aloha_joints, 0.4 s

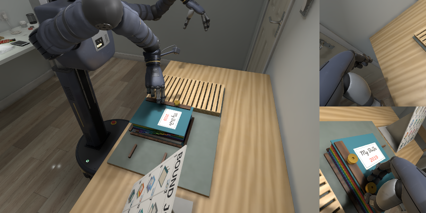R joints 118 16 -128 118 87 -87 159, 446 -140 96, 0 0 -100, 43 -90 0, 24, tips 14 27 124, 23 67 125, 6 66 125, -10 43 56, -22 42 50. L joints 59 62 -30 116 64 -97 37, 514 326 249, 0 0 -100, -100 0 0, 96, tips 15 12 123, 21 -106 124, 4 -106 125, -12 -107 122, -28 -104 102. Torso joints 636. Base. Camera 634 -723 578, -23 72 -65, 96 29 -2
[1.032, 1.077, -0.520, 2.022, 1.124, -1.692, 0.644, 1.00, 0.015, 0.012, 0.123, 0.021, -0.106, 0.124, 0.004, -0.106, 0.125, -0.012, -0.107, 0.122, -0.028, -0.104, 0.102, 2.053, 0.285, -2.234, 2.063, 1.525, -1.521, 2.769, 0.25, 0.014, 0.027, 0.124, 0.023, 0.067, 0.125, 0.006, 0.066, 0.125, -0.010, 0.043, 0.056, -0.022, 0.042, 0.050, 0.636, 0.000, 0.000, 0.000]

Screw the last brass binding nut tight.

[1.037, 1.073, -0.522, 2.021, 1.123, -1.697, 0.645, 1.00, 0.015, 0.012, 0.123, 0.021, -0.106, 0.124, 0.004, -0.106, 0.125, -0.012, -0.107, 0.122, -0.028, -0.104, 0.102, 2.021, 0.598, -2.223, 2.334, 0.944, -1.311, 2.106, 0.27, 0.015, 0.026, 0.124, 0.023, 0.067, 0.125, 0.006, 0.067, 0.125, -0.010, 0.043, 0.059, -0.022, 0.041, 0.051, 0.635, 0.000, 0.000, 0.000]
